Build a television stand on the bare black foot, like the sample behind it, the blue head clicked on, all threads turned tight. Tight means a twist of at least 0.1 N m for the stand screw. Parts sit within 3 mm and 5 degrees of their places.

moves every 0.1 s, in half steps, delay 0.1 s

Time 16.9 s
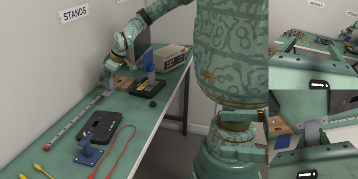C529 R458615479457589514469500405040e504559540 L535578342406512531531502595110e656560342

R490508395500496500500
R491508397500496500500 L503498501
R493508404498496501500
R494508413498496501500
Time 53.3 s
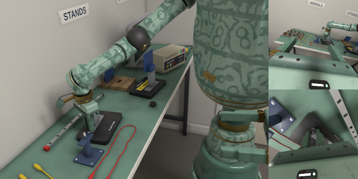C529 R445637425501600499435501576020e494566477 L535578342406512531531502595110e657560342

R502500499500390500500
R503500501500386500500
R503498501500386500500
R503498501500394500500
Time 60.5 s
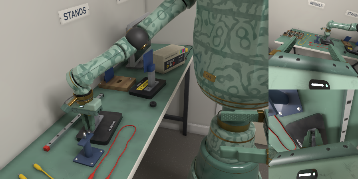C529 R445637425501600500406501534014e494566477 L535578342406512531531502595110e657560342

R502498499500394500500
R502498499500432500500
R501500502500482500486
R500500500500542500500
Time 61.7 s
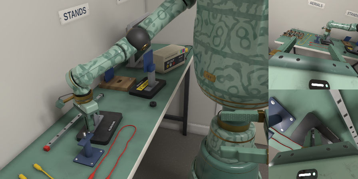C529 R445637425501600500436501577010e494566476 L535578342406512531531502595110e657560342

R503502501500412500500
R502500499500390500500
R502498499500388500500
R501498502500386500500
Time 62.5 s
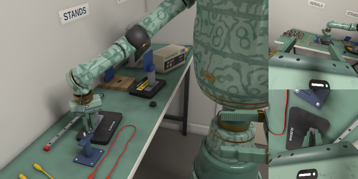C529 R446637425501600500406501465012e493566477 L535578342406512531531502595110e657560342

R500500500500588500500
R498500501500610500500
R498500501500614500500
R498500501500614500500
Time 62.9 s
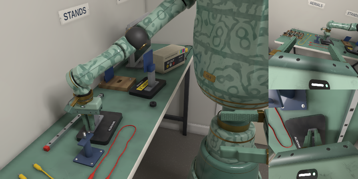C529 R445637425501600500401501516010e493566477 L535578342406512531531502595110e657560342

R498500501500604500500
R498500501500566500500
R498500501500518500510
R500500500500458500504
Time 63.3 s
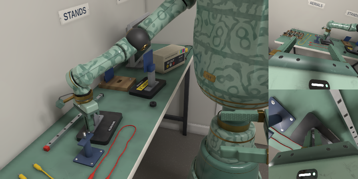C529 R445637425501600499436501577010e494567477 L535578342406512531531502595110e657560342

R502500499500412500500
R502498499500390500500
R502498499498386501500
R503500501498386501500
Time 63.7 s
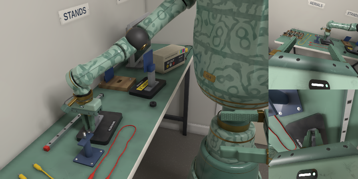C529 R445637425501600500403501524014e494566476 L535578342406512531531502595110e657560342

R504500502500396500500
R501498502500434500500
R500498500500474500500
hold
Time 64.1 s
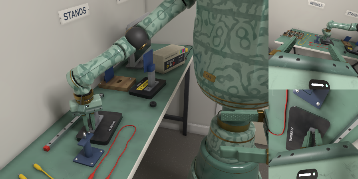C529 R446637425501600500407501464014e493566478 L535578342406512531531502595110e657560342

hold
R500500500500546500486e497494499
R499500498500594500500
R498500501500614500500
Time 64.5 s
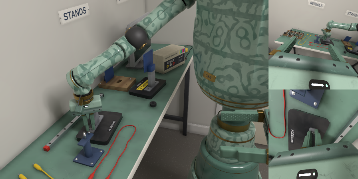C529 R445637425501600500401501485010e493566477 L535578342406512531531502595110e657560342

R498500501500612500500
R498500501500612500500
R498500501500606500500
R498500501500568500500
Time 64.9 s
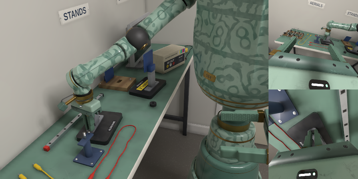C529 R445637425501600499422501563009e494566477 L535578342406512531531502595110e657560342

R498500501500518500510
R500500500500458500505
R500500500500412500500
R502498499500390500500
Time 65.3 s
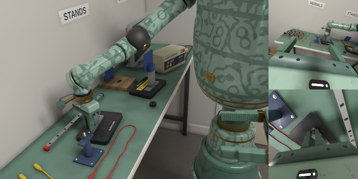C529 R445637425501600500421501561014e494566476 L535578342406512531531502595110e657560342

R503498501500386500500
R503500501500386500500
R501500502498394501500
R501500502500434500500
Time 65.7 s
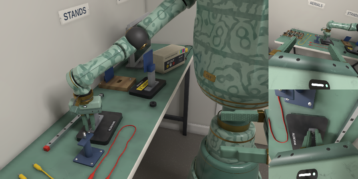C529 R445637425501600500401501483014e493566477 L535578342406512531531502595110e657560342

R502500499500482500486
R501498497500542500500
R500500500500588500500e498498501
R498500501500610500500
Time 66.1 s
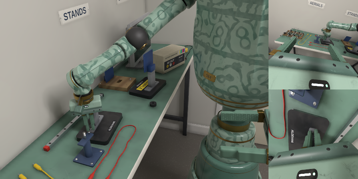C529 R445637425501600500401501486009e493566477 L535578342406512531531502595110e657560342

R498500501500614500500
R498500501500614500500
R500500500500456500500
hold
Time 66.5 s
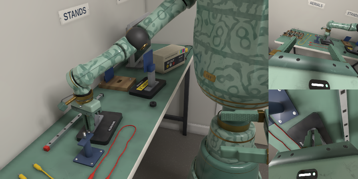C529 R445637425501600500417501555009e494566477 L535578342406512531531502595110e657560342

hold
hold
hold
R501502502500488500510
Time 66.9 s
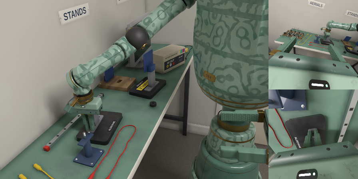C529 R445637425501600500402501518009e493566477 L535578342406512531531502595110e657560342

R501502502500472500505
R501504502500456500500
R502502499500446500500
R503502498500444500500
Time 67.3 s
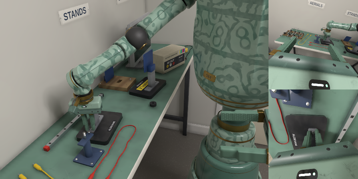C529 R445637426501600500400501494014e493566477 L535578342406512531531502595110e657560342

R503502498499448498500
R502502499499466498500
R502502499500494500486
R502502499500544500500
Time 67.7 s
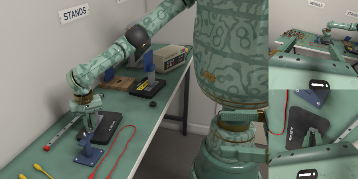C529 R445637426501600500406501465014e493565477 L535578342406512531531502595110e657560342

R502502499500588500500
R499502498500610500500
R499502498500616500500e501500497
R498502501500618500500
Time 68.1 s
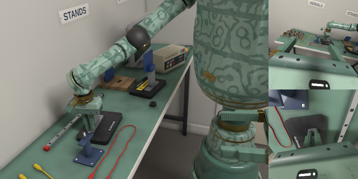C529 R445637425501600500403501525010e494566477 L535578342406512531531502595110e657560342

R499502503500610500500
R499502503500570500500
R501502502500520500510
R501502502500462500504
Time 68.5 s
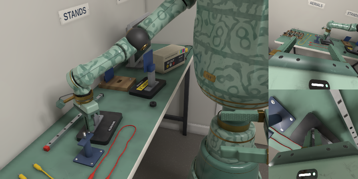C529 R445637425500600500434501575010e494567477 L535578342406512531531502595110e657560342

R501502502499414498500
R502502499499392498500
R501502497500388500500
R501502497500386500500
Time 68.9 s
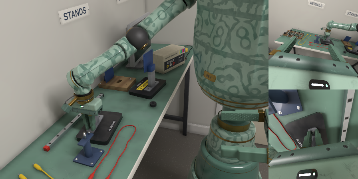C529 R446637426501600500403501525014e493566477 L536578343406512531531502595110e657560342

R502502499500392500500
R502502499500432500500
hold
R502502499499496498500
